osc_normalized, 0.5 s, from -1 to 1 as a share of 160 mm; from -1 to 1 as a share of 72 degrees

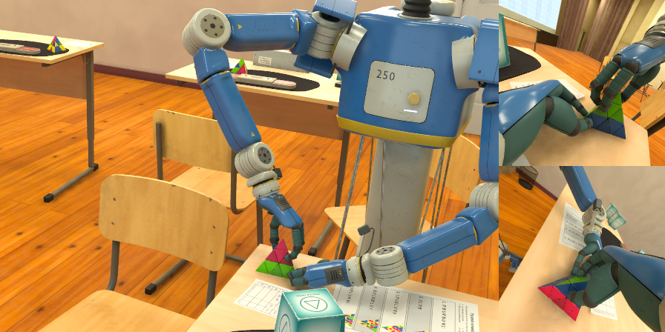R 423 -148 54, 1 0 -100, 35 94 0, 31, tips 15 22 124, 21 67 125, 4 69 125. L 445 -109 16, -42 -78 -47, -88 47 0, 0, tips 16 -35 124, 16 -57 124, 6 -44 70. Camera 1696 294 764, -86 -37 -35, -42 91 7

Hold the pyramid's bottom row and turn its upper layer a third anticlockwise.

[-0.002, 0.000, 0.013, 0.003, 0.002, 0.006, 0.02, -0.001, -0.097, 0.011, -0.001, 0.089, 0.015, -0.001, 0.084, 0.009, 0.007, 0.004, 0.004, 0.000, 0.000, 0.000, 1.00, 0.011, 0.029, 0.007, 0.000, -0.007, 0.004, 0.000, 0.000, 0.000]
